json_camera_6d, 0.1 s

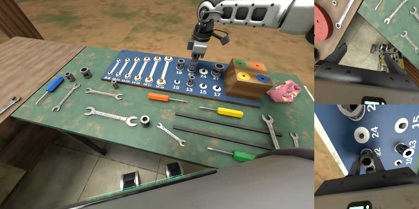R 169 -187 550, 0 56 83, -23 80 -55, 34. L -457 -5 212, 0 57 82, 98 -17 12, 110. Base. Head -12 55. Camera 386, 0 -57 -82
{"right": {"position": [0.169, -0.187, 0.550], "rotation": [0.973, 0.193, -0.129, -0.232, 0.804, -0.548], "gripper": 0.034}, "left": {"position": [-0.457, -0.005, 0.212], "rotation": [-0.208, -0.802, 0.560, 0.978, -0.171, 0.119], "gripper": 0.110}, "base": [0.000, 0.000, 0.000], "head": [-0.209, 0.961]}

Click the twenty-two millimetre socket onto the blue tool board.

{"right": {"position": [0.169, -0.175, 0.565], "rotation": [0.973, 0.189, -0.131, -0.230, 0.798, -0.556], "gripper": 0.000}, "left": {"position": [-0.457, -0.007, 0.213], "rotation": [-0.208, -0.801, 0.562, 0.978, -0.170, 0.120], "gripper": 0.110}, "base": [0.000, 0.000, 0.000], "head": [-0.209, 0.961]}
